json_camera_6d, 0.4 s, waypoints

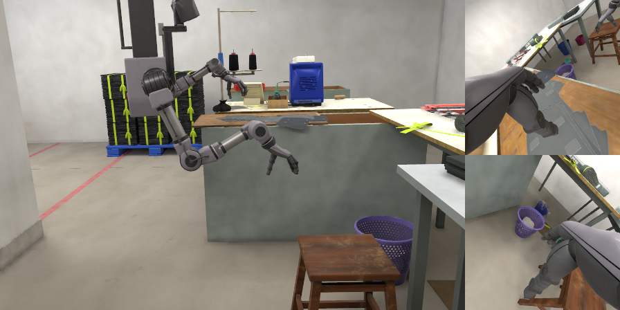R 216 73 1723, 3 97 25, 98 -8 16, 96, tips 15 -12 123, 26 105 124, 5 106 125, -16 106 122, -40 102 103. L 27 -369 2415, 20 97 15, -85 10 52, 80, tips 15 1 124, 25 -94 125, 5 -94 125, -15 -95 121, -38 -94 107. Base. Camera 1147, -3 -97 -25
{"right": {"position": [0.216, 0.073, 1.723], "rotation": [-0.176, -0.237, 0.955, 0.984, -0.076, 0.163], "gripper": 0.096, "thumb": [0.015, -0.012, 0.123], "index": [0.026, 0.105, 0.124], "middle": [0.005, 0.106, 0.125], "ring": [-0.016, 0.106, 0.122], "little": [-0.040, 0.102, 0.103]}, "left": {"position": [0.027, -0.369, 2.415], "rotation": [-0.491, 0.234, -0.839, -0.847, 0.096, 0.523], "gripper": 0.080, "thumb": [0.015, 0.001, 0.124], "index": [0.025, -0.094, 0.125], "middle": [0.005, -0.094, 0.125], "ring": [-0.015, -0.095, 0.121], "little": [-0.038, -0.094, 0.107]}, "base": [0.000, 0.000, 0.000]}

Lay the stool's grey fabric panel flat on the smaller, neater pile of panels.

{"right": {"position": [0.216, 0.073, 1.723], "rotation": [-0.176, -0.238, 0.955, 0.984, -0.076, 0.163], "gripper": 0.096, "thumb": [0.015, -0.012, 0.123], "index": [0.026, 0.105, 0.124], "middle": [0.005, 0.106, 0.125], "ring": [-0.016, 0.106, 0.122], "little": [-0.040, 0.102, 0.103]}, "left": {"position": [0.035, -0.380, 2.389], "rotation": [-0.493, 0.232, -0.839, -0.846, 0.099, 0.524], "gripper": 0.080, "thumb": [0.015, 0.001, 0.124], "index": [0.025, -0.094, 0.125], "middle": [0.005, -0.094, 0.125], "ring": [-0.015, -0.095, 0.121], "little": [-0.038, -0.094, 0.108]}, "base": [0.000, 0.000, 0.000]}
